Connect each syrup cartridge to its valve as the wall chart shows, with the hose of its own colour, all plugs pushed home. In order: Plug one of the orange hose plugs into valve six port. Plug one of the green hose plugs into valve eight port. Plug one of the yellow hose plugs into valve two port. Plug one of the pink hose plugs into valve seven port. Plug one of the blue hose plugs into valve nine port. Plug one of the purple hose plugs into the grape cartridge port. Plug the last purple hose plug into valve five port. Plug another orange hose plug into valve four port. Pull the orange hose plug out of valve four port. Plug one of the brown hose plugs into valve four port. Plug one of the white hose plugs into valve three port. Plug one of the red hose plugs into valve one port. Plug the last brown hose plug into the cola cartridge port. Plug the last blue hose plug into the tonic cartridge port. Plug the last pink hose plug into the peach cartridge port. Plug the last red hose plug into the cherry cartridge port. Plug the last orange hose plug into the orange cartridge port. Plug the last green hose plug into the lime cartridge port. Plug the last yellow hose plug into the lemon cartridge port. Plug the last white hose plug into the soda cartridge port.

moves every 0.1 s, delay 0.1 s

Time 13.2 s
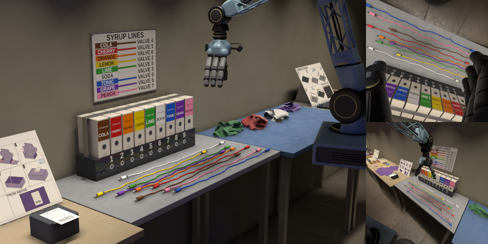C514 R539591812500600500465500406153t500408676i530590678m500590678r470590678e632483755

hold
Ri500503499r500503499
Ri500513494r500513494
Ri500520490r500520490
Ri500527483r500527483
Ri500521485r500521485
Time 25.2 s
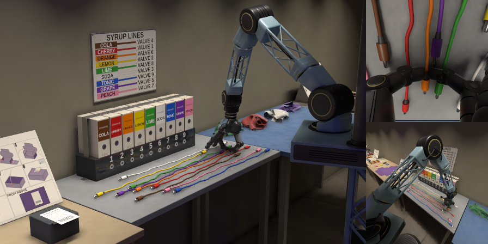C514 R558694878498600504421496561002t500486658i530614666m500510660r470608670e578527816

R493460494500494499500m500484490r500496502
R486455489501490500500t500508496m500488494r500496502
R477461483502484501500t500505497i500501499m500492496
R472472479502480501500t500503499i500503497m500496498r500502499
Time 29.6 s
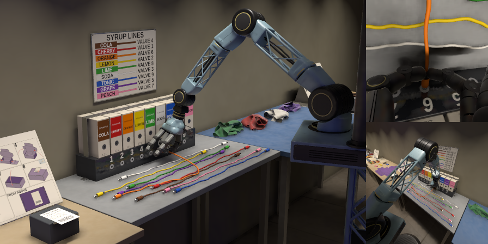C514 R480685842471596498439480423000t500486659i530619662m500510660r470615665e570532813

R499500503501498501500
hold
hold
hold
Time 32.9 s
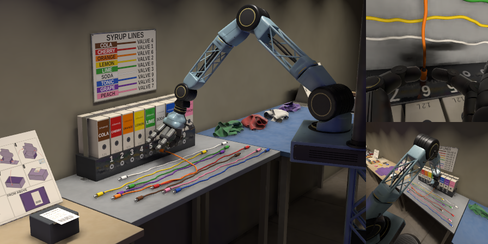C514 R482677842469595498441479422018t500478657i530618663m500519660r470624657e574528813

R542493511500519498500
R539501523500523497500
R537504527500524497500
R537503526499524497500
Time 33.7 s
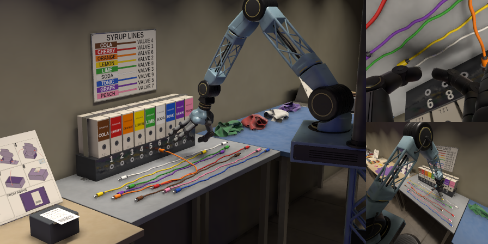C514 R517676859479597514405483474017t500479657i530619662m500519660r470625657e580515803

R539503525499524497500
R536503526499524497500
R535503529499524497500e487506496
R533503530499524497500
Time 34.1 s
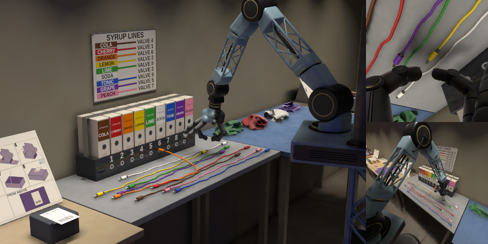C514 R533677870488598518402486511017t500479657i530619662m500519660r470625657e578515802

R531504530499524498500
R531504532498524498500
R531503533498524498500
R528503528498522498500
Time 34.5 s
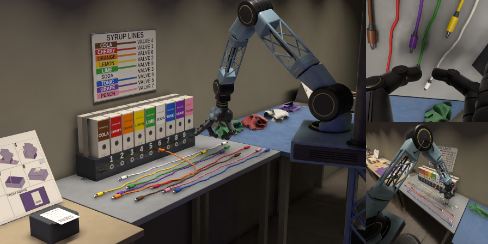C514 R547678883497598518411489545017t500479657i530619662m500519660r470625657e574519803

R523502521499517499500
R516501513500511499500
R508501506
R501500501500501500500
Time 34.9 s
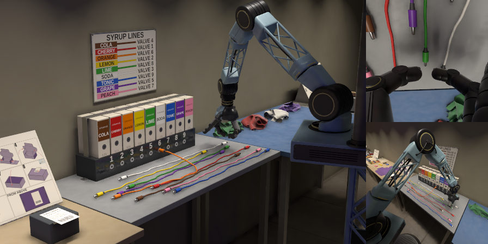C514 R556679891502599516423491564017t500479657i530619662m500519660r470625657e573523807

R500500500
hold
R499504498
R495513495501499501500
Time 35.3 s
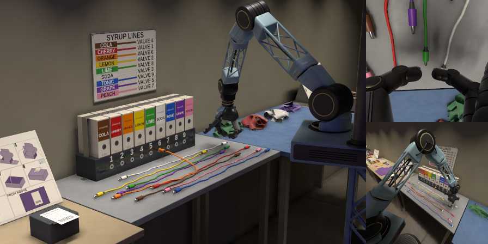C514 R556679891502599516423491564017t500479657i530619662m500519660r470625657e573523807

R492522491501498501500
R490528489501497502500
R491525489501497502500
R495517492
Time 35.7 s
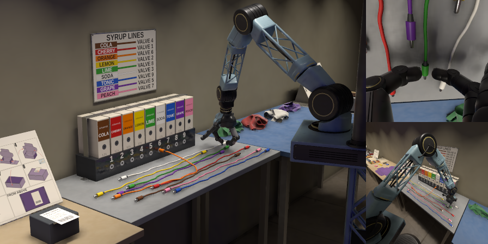C514 R552689888500599517422489561017t500479657i530619662m500519660r470625657e571527809

R497508496500499501500
R498503498
hold
hold
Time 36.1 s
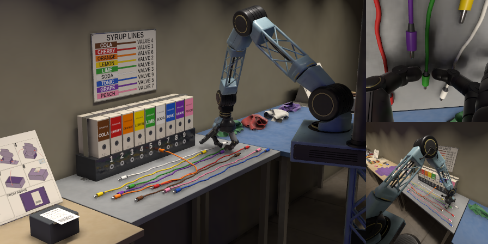C514 R551692886498598517421488560017t500479657i530619662m500519660r470625657e571529811

hold
R500501500
R499502500
R499502499
R500502499
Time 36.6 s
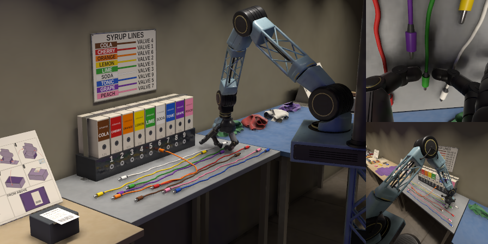C514 R551693886498598517421488560017t500479657i530619662m500519660r470625657e571529812

hold
R500502500
R500502500
hold
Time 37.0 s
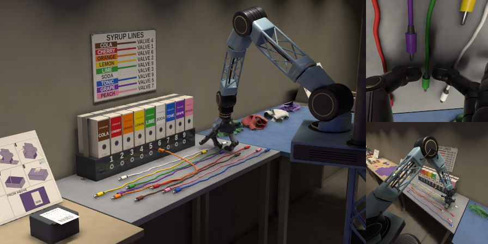C514 R551694886498598517421488560017t500479657i530619662m500519660r470625657e570530812

R500501500
R500502500t500501501m500499500
Rt500505501m500495500
Rt500505500
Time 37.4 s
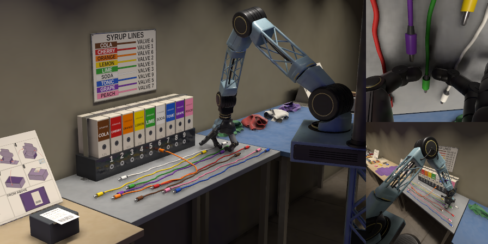C514 R551695886498598517421488560016t500479658i530619662m500518660r470625657e570530812

Rt500504500m500495500
Rt500504500m500495500
Rm500495500
Rt500504500m500495500
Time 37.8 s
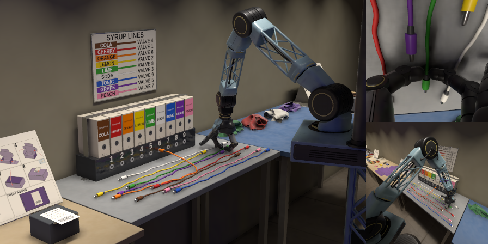C514 R551695886498598517421488560004t500484658i530619662m500512660r470625657e570530812

Rt500504500m500495500
R500501500t500505499m500494499
Rt500502499m500498499
Rt500503498i500505496m500495497r500499502
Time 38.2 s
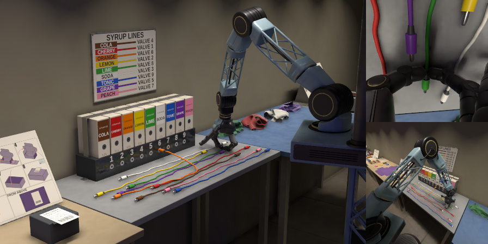C514 R551694886498598517421488560001t500486659i530619662m500510662r470625657e570530812

Rt500504497i500501499m500493496r500494505
Ri500497503r500493506
Ri500494505r500491508
Ri500495504r500495503
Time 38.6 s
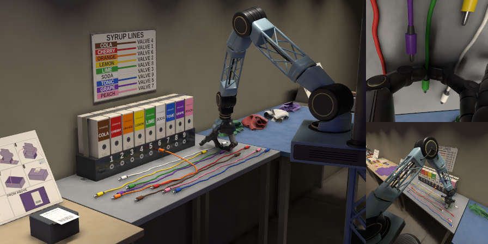C514 R551695886498598517421488560000t500486658i530617664m500510661r470616665e570530812

Ri500496503r500497502
Ri500497502r500496502
R500499500r500494504
R500488500500499500500i500502498r500497502
R499475499500498501500i500502498r500501499
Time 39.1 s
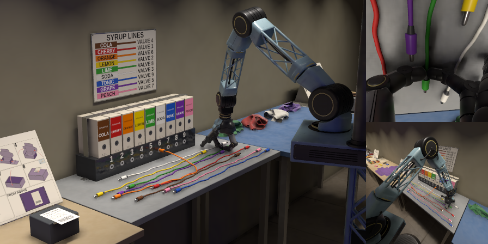C514 R551694886498598517421488560000t500486658i530612668m500510661r470609669e570530812

R495462495500493501500i500501499
R490456491500486501500i500497502r500501499
R484462487500481501500i500496502
R483474485500478501500i500497502
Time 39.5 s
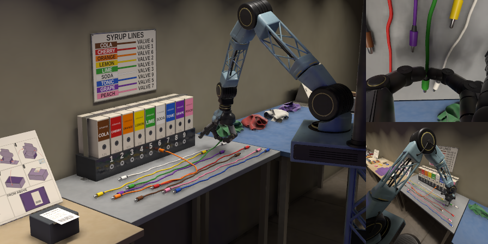C514 R549680884495598517415487551000t500486658i530612667m500510661r470610668e576520807

R482484484500477501500i500500499r500501499
R481488485500477501500i500502499r500502499
R481491485500477502500i500503498r500503498
R481493485500477502500i500503498r500503498
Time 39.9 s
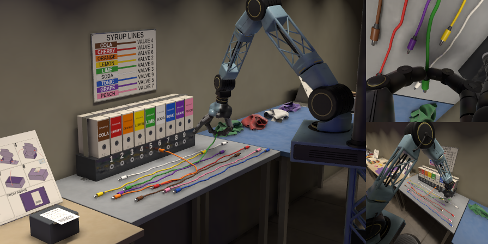C514 R541672877489598515403486520000t500486658i530610668m500510661r470610668e584513805

R481496485500477502500i500502499
R481497485499477502500i500502499r500502499
R482498485499477502500
R482499486499477502500r500501499
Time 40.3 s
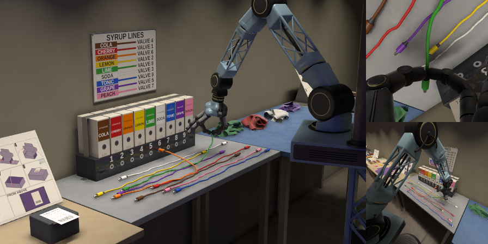C514 R533670871482598510402484486000t500486658i530614666m500509661r470614666e590511808

R481501485499477502500e508505512
R481502485499477502500
R482504484499477502500
R482507485499477502500
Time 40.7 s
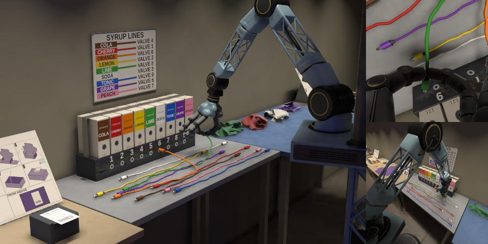C514 R525670864478598503413482454000t500486658i530614665m500509661r470614665e594513813

R480518486499477501500
R478530487498478501500
R478531495498485501500
R482524503499493501500
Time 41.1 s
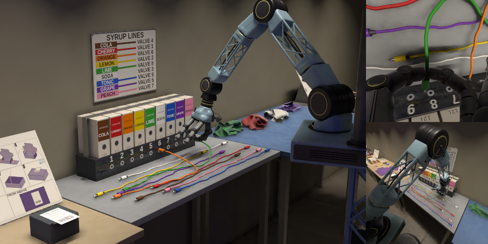C514 R516677858478597493434480428000t500486658i530614665m500509661r470615665e593521821

R489513504
hold
R500500501
Ri500498501r500498502
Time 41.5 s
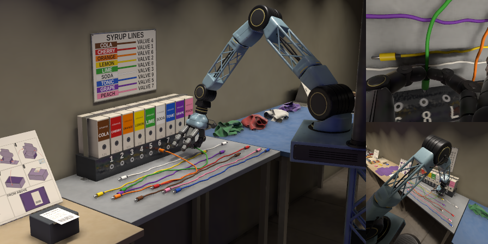C514 R511684859478597491439479424000t500486658i530614665m500509661r470615665e589528826

Ri500497502r500496503
Ri500496503r500495503
R495498504500499500500i500496502r500496503
R487498510500499499500i500497502
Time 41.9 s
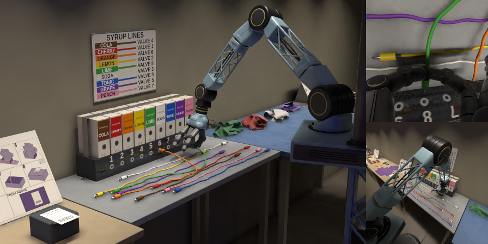C514 R511684859477597491439479424000t500486658i530612667m500509661r470611667e589528826

R482499515499499498500r500498501
R481499516499499498500
R487498512500499499500
R494499505i500499500
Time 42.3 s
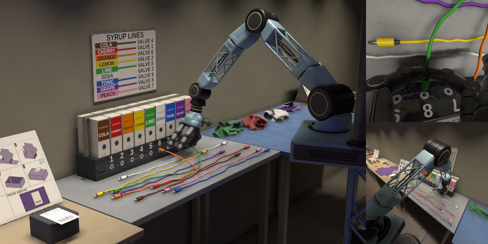C514 R505684865480597490439479423000t500486658i530609669m500509661r470608669e585533827

hold
hold
R500500500
R498502500
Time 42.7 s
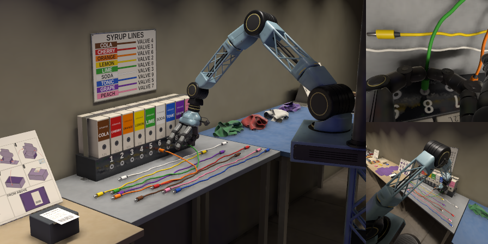C514 R503683866480597490440480423000t500486658i530608669m500509661r470608669e584534827

R496504501
R495505502
R495504503500499501500
R496502503502498503500
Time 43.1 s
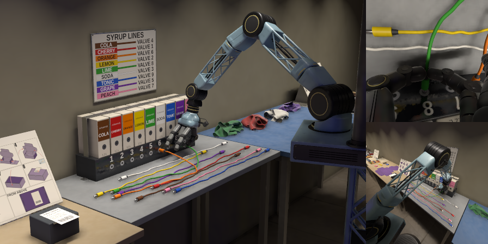C514 R501685866480597490440480423000t500486658i530608669m500509661r470608669e583536828

R498501503503498505500
R499499502503499504500i500501500r500501500
Ri500502499r500502499
Ri500503499r500503499
